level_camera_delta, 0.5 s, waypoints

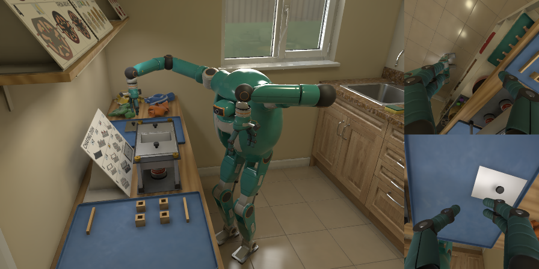R -412 631 1650, 0 100 0, -45 0 89, 41, tips 0 -30 145, 12 28 146, -12 29 147. L 155 571 1057, 0 100 -1, -78 -1 -63, 100, tips 0 59 145, 12 -58 147, -12 -58 147. Base. Camera 775, -1 43 90, 100 1 0

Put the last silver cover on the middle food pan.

R456574579500537500501t500500500i500500500m500501500 L500500500500500500501t500500500i500500500m500500500 B500500500
